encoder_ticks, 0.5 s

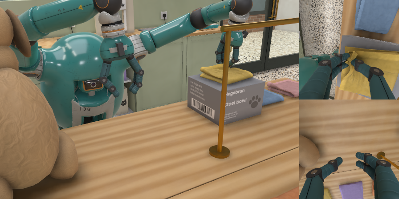R joints 145 40 -88 56 115 -97 -36, 603 -32 200, 9 9 -99, 9 99 10, 31, tips 0 -25 145, 12 24 146, -12 24 146. L joints 152 94 -110 79 -65 115 21, 450 455 165, -24 -3 -97, 96 10 -24, 0, tips 0 11 146, 12 -6 147, -12 -7 148. Torso joints 363. Camera 1281 -291 463, -83 41 -38, 45 89 -3
3700,2501,1052,2680,3362,947,1634,31,0,-25,145,12,24,146,-12,24,146,3781,3118,795,2948,1313,3361,2285,0,0,11,146,12,-6,147,-12,-7,148,363

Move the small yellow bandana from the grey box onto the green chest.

3700,2500,1052,2678,3362,946,1633,32,0,-25,145,12,24,146,-12,24,146,3869,3066,625,2898,1374,3362,2241,29,0,25,146,12,-21,147,-12,-21,147,362
